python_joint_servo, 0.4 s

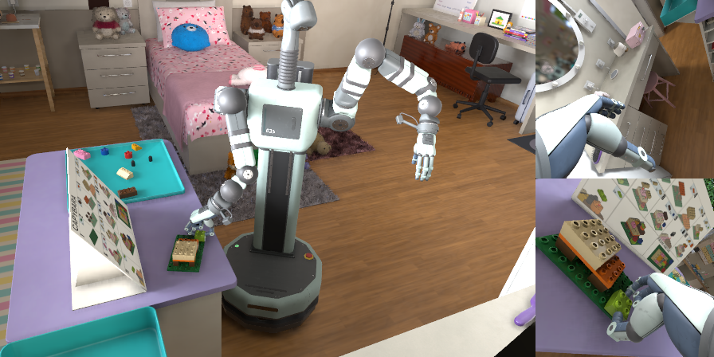R joints 118 -12 18 91 53 -24 79, 506 -204 798, 1 -1 -100, 11 -99 1, 16, tips 13 19 90, 15 58 92, 6 38 53, -9 36 47. L joints 154 3 -86 121 -71 -20 -37, 323 460 1041, 0 0 -100, -100 0 0, 81, tips 13 10 103, 18 -89 104, 3 -90 105, -11 -90 102. Torso joints 663. Base. Camera 1516 100 1688, -84 -8 -53, -14 99 6
right.servo_j([2.056, -0.212, 0.319, 1.587, 0.932, -0.421, 1.385])
right.gripper.move(0.016)
right.move_thumb(0.013, 0.019, 0.090)
right.move_index(0.015, 0.058, 0.092)
right.move_middle(0.006, 0.038, 0.053)
right.move_ring(-0.009, 0.036, 0.047)
left.servo_j([2.690, 0.054, -1.505, 2.119, -1.237, -0.352, -0.647])
left.gripper.move(0.081)
left.move_thumb(0.013, 0.010, 0.103)
left.move_index(0.018, -0.089, 0.104)
left.move_middle(0.003, -0.090, 0.105)
left.move_ring(-0.011, -0.090, 0.102)
torso.move(0.663)
base.move(0.000, 0.000, 0.000)

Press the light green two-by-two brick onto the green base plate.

right.servo_j([2.015, -0.216, 0.305, 1.552, 0.925, -0.421, 1.377])
right.gripper.move(0.001)
right.move_thumb(0.014, 0.031, 0.087)
right.move_index(0.016, 0.045, 0.086)
right.move_middle(0.006, 0.037, 0.053)
right.move_ring(-0.009, 0.035, 0.047)
left.servo_j([2.686, 0.049, -1.499, 2.118, -1.235, -0.350, -0.639])
